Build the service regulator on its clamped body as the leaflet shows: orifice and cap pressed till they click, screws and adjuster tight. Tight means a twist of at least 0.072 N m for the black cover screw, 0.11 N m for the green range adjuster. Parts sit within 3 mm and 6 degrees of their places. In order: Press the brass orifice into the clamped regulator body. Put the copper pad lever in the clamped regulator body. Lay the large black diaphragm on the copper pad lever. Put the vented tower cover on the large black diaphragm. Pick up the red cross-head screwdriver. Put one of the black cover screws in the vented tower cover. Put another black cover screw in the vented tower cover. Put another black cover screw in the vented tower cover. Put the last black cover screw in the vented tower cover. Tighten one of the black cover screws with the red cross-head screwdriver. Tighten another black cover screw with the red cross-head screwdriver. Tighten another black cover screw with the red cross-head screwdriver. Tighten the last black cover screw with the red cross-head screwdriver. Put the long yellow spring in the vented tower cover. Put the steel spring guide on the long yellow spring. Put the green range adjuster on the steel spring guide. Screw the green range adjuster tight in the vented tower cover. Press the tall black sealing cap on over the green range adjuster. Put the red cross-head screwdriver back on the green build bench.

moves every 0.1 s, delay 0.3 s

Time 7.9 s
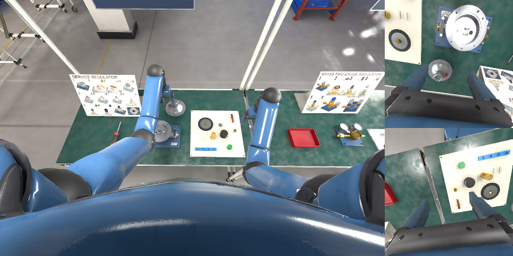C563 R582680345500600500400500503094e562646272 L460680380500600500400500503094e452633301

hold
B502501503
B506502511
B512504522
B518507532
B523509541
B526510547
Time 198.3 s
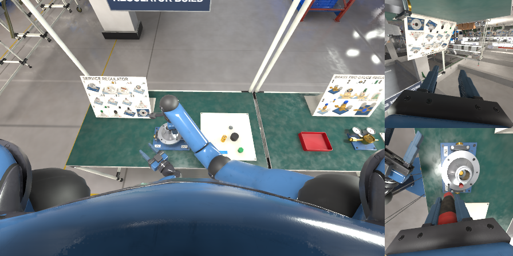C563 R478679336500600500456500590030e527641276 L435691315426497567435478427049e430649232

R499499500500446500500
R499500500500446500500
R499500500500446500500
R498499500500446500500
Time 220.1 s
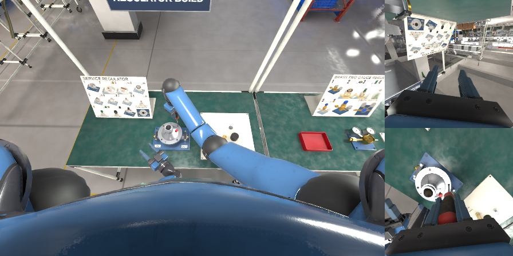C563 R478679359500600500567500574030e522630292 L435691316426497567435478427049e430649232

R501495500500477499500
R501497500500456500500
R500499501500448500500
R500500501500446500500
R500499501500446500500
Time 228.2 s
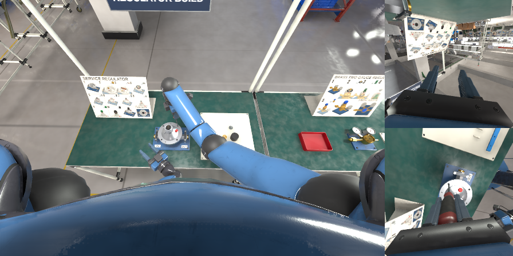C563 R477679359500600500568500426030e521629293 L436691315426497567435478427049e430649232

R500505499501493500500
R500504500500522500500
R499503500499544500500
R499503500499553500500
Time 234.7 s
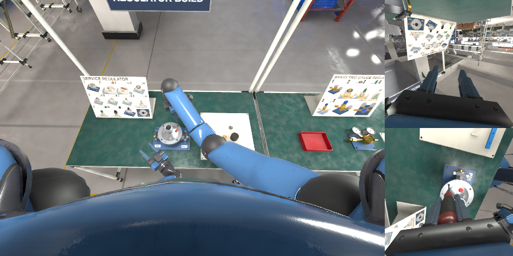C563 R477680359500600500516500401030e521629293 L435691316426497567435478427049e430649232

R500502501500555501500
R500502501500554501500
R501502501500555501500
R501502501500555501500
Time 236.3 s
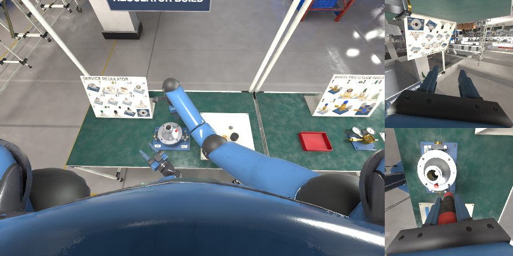C563 R478680359500600500514500599030e522630293 L435691316426497567435478427049e430649232

R500502499500532499500
hold
R501502500500502500500
hold
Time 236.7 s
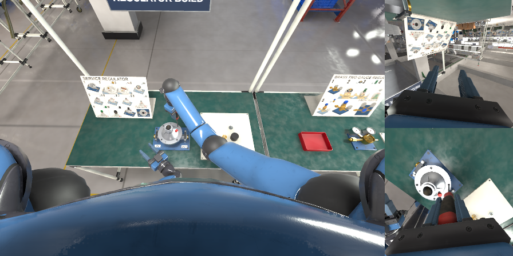C563 R478680359500600500566500575030e522630292 L435691316426497567435478427049e430649232

hold
R501499500
R501496500500496500500
R501496500500477499500
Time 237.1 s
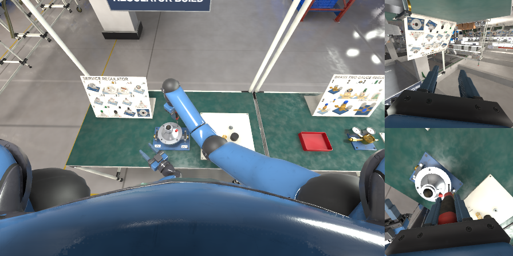C563 R478680359500600500567500574030e522630292 L435691316426497567435478427049e430649232

R501497501500457499500
R500499501500448500500
R500499501500446500500
R500499501500446500500
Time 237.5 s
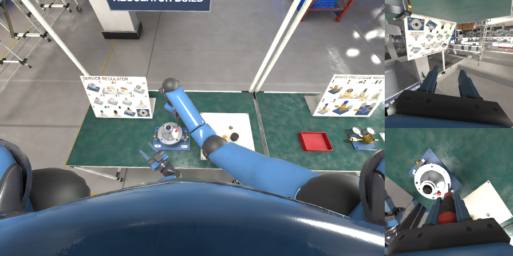C563 R478679359500600500538500593030e522630292 L436691315426497567435478427049e430649232

R500500501500446500500
R500500501500446500500
R499499501500446500500
R499499501500446500500
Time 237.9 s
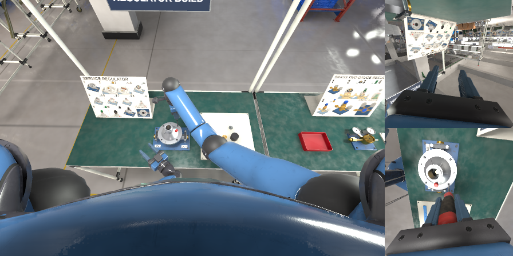C563 R478679359500600500457500590030e522630293 L435691315426497567435478427049e430649232

R499499500500446500500
R499499500500445500500
R498499500500445500500
R498500500500446500500
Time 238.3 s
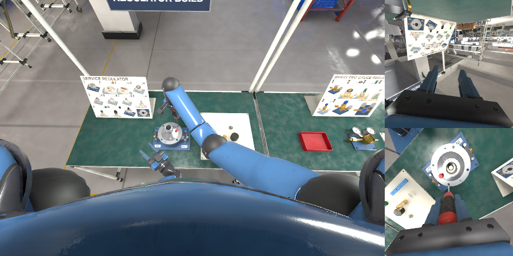C563 R478679360500600500404500529030e522629293 L435691315426497567435478427049e430649232

R499500499500446500500
R499499499500446500500
R499499499500446500500
R499499499500446500500
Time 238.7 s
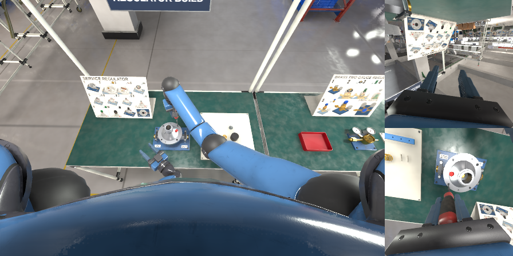C563 R477679360500600500414499448030e521629293 L436691315426497567435478427049e430649232

R500500498501446500500
R500500498501446500500
R500500498500446500500
R500499499500446500500
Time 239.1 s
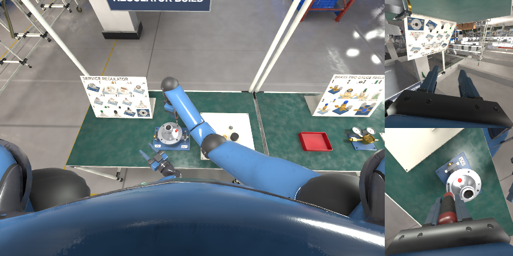C563 R477679359500600500480500402030e521629293 L436691315426497567435478427049e430649232

R501499499500446500500
R501499499500446500500
R501500499500449500500
R501503499501469500500
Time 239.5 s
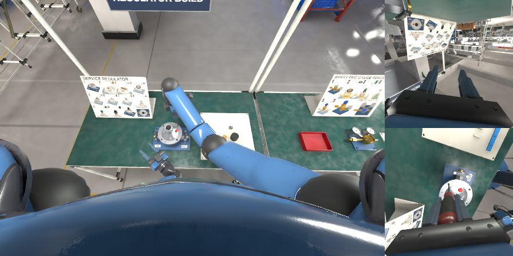C563 R477679359500600500559500419030e521629293 L436691315426497567435478427049e430649232

R500505499501493500500
R500504500500521500500
R499503500499544500500
R499503500499553500500
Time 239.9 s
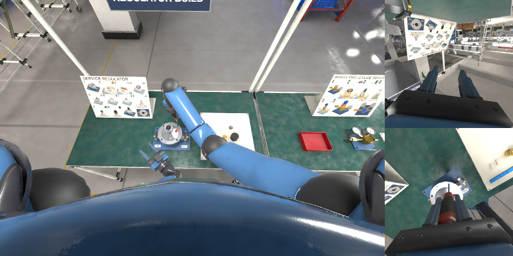C563 R477680359500600501587500451030e521630292 L435691316426497567435478427049e430649232

R499502501499554500500
R499502501500555501500
R500502501500555501500
R500502501500555501500
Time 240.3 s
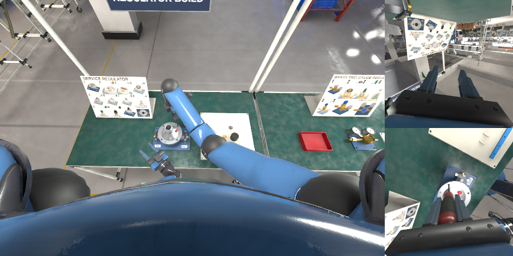C563 R477680359501600500536500407030e521629293 L435691316426497567435478427049e430649232

R500502501500555501500
R500502501500555500500
R500502501500555500500
R501502501500555501500
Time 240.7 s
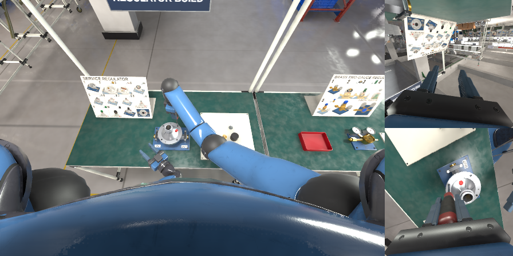C563 R477680360500600500455500411030e521629293 L435691316426497567435478427049e430649232

R501502501500555501500
R501502501500555501500
R501502501500555500500
R501502500501555500500
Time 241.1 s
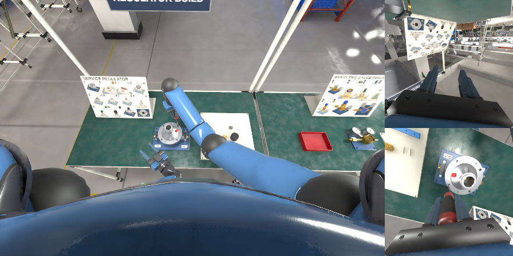C563 R478680360500600500404500473030e521629294 L435691316426497567435478427049e430649232

R501502500501555500500
R501502500501555500500
R502502500500555500500
R502502500500555500500
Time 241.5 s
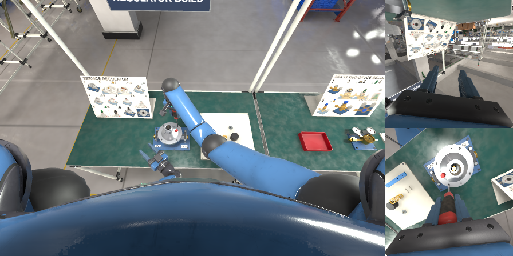C563 R478680360500600500421500562030e522629293 L436691316426497567435478427049e430649232

R501502499501555500500
R501502499501556500500
R501502499500556500500
R500502499500555500500
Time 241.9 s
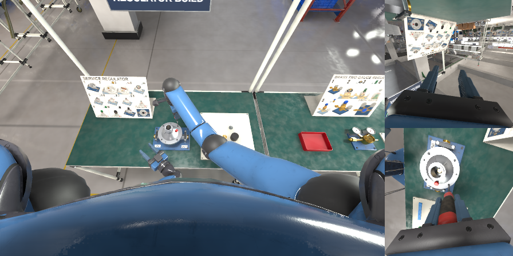C563 R478680359500600500482500598030e522630293 L435691316426497567435478427049e430649232

R500502499500551499500
R500502499500532499500
hold
R501502500500502500500
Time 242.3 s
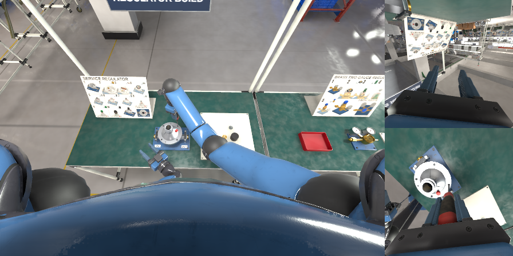C563 R478680359500600500559500581030e522630292 L435691316426497567435478427049e430649232

hold
hold
R501499500
R501496500500496500500
